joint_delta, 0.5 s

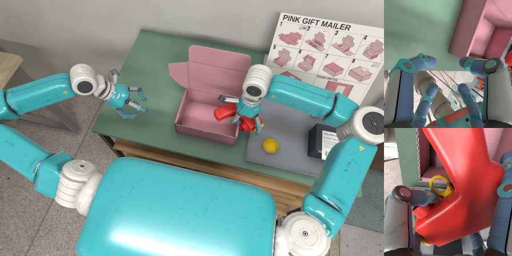R joints 91 47 -68 109 -82 93 -59, 412 -116 963, 0 0 -100, 77 -64 0, 52, tips 0 -22 118, 85 0 117, 0 43 124, -68 0 124. L joints 48 95 -35 134 -67 56 25, 362 251 986, 20 -54 -82, 86 -30 41, 47, tips 0 30 123, 30 0 124, 0 -30 123, -31 0 124. Torso joints 383. Base. Camera -26 -52 1723, 42 12 -90, 24 -97 -2

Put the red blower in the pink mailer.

R552299489281477509238485t500500500i486500507m500487498r515500504 L500500500500500500500499t500500501i500500500m500500500r500500500 B500500500
